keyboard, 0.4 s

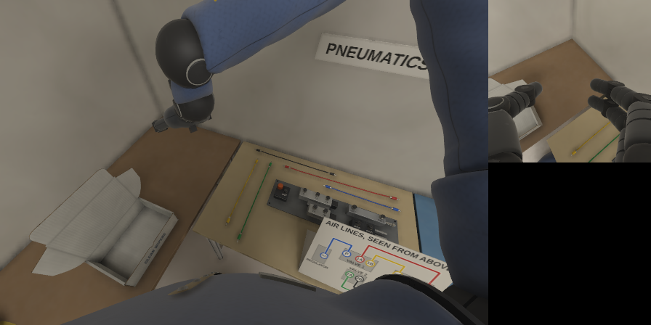R -203 407 475, -40 70 60, 85 5 52, 76, tips 0 -57 177, 15 42 172, -15 42 172. Base. Camera 923, 0 80 60, 100 0 0

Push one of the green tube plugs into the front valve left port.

> d68 f55 w36 k2 e7 l2 x26 thumb 0 15 -13 index 0 -7 -5 middle 0 -7 -5
